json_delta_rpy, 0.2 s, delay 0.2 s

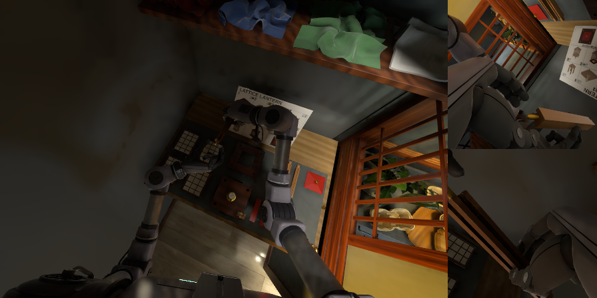R 562 24 387, 24 24 -94, 34 89 31, 16, tips 15 32 124, 22 63 125, 5 62 125, -12 43 56, -28 40 51. L 430 75 401, 91 -39 11, 34 89 31, 42, tips 15 -18 125, 23 -76 125, 5 -76 125, -11 -40 66, -27 -38 59. Base. Camera 215 7 949, 36 5 -93, 13 -99 0

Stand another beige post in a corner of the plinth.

{"right": {"grip": 0.02}}
